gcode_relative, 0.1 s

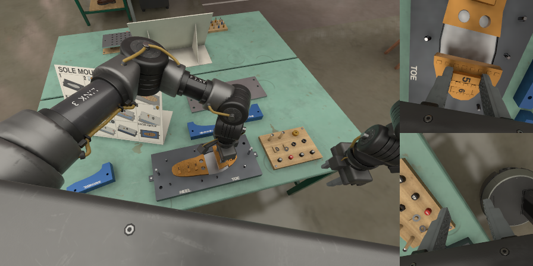R 369 -373 947, 0 0 -100, -100 -10 0, 48. L 418 -25 881, 3 1 -100, 92 39 3, 39. Base. Head 9 59. Camera 118 10 1516, 52 8 -85, 15 -99 0

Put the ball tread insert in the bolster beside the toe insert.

T2 G91 G1 X0.3 Y0.1 Z-5.2 A0.0 B0.0 C0.0 S0.0
